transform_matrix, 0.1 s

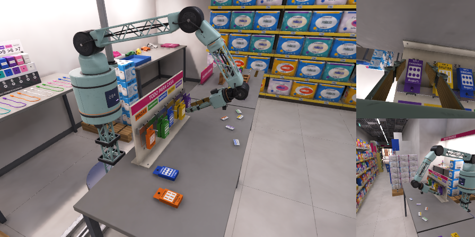R 656 154 971, -88 0 -48, 0 -100 -1, 74. Base. Camera 1068 -980 1574, -36 79 -50, 91 41 -1
matrix: 0.478 0.000 -0.879 0.656 0.005 -1.000 0.003 0.154 -0.879 -0.005 -0.478 0.971; gripper: 0.074
base: 0.000 0.000 0.000

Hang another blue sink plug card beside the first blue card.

matrix: 0.529 -0.052 -0.847 0.685 -0.008 -0.998 0.056 0.122 -0.849 -0.023 -0.529 0.981
